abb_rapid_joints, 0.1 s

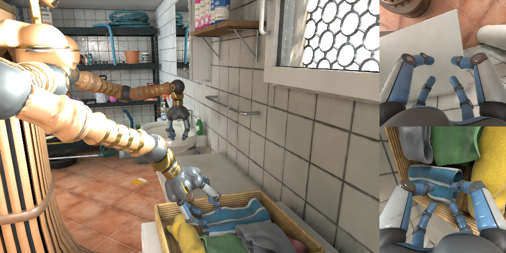R joints 96 96 -123 132 33 -40 -69, 542 -501 124, 59 -2 -81, -55 73 -41, 60, tips 0 -40 179, 40 0 179, 0 40 179, -40 0 179. L joints 50 69 -85 109 72 -101 -9, 646 219 164, 0 0 -100, -42 91 0, 64, tips 0 42 179, 42 0 179, 0 -42 179, -42 0 179. Torso joints 359. Base. Camera 253 -1242 611, 29 92 -25, 95 -30 -1
T_ROB_R: MoveAbsJ [95.6,96.1,-123.0,131.9,33.4,-39.5,-68.5], vmax, fine, tool0;
T_ROB_R: g_MoveTo 59.9;
T_ROB_R: Set_thumb [0.0,-39.6,178.7];
T_ROB_R: Set_index [39.7,0.2,178.8];
T_ROB_R: Set_middle [0.1,39.9,179.1];
T_ROB_R: Set_ring [-40.1,0.1,179.0];
T_ROB_L: MoveAbsJ [50.1,69.3,-85.0,108.7,71.6,-100.7,-9.0], vmax, fine, tool0;
T_ROB_L: g_MoveTo 64.2;
T_ROB_L: Set_thumb [0.0,41.8,179.1];
T_ROB_L: Set_index [41.9,-0.4,178.9];
T_ROB_L: Set_middle [0.3,-42.0,179.0];
T_ROB_L: Set_ring [-41.5,0.1,179.1];
Set_torso [359.5];
Set_base [0.0,0.0,0.0];

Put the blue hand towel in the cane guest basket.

T_ROB_R: MoveAbsJ [94.0,100.8,-122.4,132.7,39.4,-38.8,-68.8], vmax, fine, tool0;
T_ROB_R: g_MoveTo 60.1;
T_ROB_R: Set_thumb [0.0,-39.9,178.5];
T_ROB_R: Set_index [39.5,0.2,178.8];
T_ROB_R: Set_middle [0.2,40.3,178.9];
T_ROB_R: Set_ring [-40.3,0.0,178.9];
T_ROB_L: g_MoveTo 64.5;
T_ROB_L: Set_thumb [0.0,41.6,179.0];
T_ROB_L: Set_index [41.6,-0.5,178.8];
T_ROB_L: Set_middle [0.9,-42.5,178.2];
T_ROB_L: Set_ring [-42.2,-0.2,179.5];
Set_base [-0.2,0.0,0.0];
